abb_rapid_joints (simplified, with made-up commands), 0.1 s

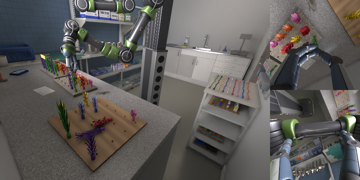R joints 0 79 129 0 112 0, 256 -224 1550, 0 0 -100, 100 0 0, 126, tips 0 -75 146, 12 74 147, -12 74 147. L joints -8 20 101 -40 -105 -120, 583 223 1070, 1 0 -100, 37 93 1, 0, tips 0 3 143, 12 -4 145, -12 -4 145. Torso joints 745. Base. Camera 558 1020 1324, -40 -80 -45, -91 41 6
T_ROB_R: MoveAbsJ [0.4,79.1,129.2,0.3,111.6,-0.2], v10, fine, tool0;
T_ROB_R: g_MoveTo 126.1;
T_ROB_R: Set_thumb [0.0,-74.8,145.6];
T_ROB_R: Set_index [11.5,73.6,146.7];
T_ROB_R: Set_middle [-11.5,73.6,146.7];
T_ROB_L: MoveAbsJ [-7.6,20.4,100.6,-40.2,-104.5,-120.3], v10, fine, tool0;
T_ROB_L: g_MoveTo 0.0;
T_ROB_L: Set_thumb [0.0,3.2,143.2];
T_ROB_L: Set_index [11.5,-4.2,144.7];
T_ROB_L: Set_middle [-11.5,-4.0,144.9];
Set_torso [745.2];
Set_base [0.0,0.0,0.0];

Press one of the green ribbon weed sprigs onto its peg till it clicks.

T_ROB_R: MoveAbsJ [0.3,79.3,129.0,0.3,111.6,-0.1], v10, fine, tool0;
T_ROB_L: MoveAbsJ [-7.1,20.9,101.4,-40.1,-105.6,-121.7], v40, fine, tool0;
T_ROB_L: Set_thumb [0.0,9.7,143.7];
T_ROB_L: Set_index [11.5,-10.7,145.7];
T_ROB_L: Set_middle [-11.5,-10.4,145.9];
Set_torso [744.3];
Set_base [0.0,-0.1,0.0];
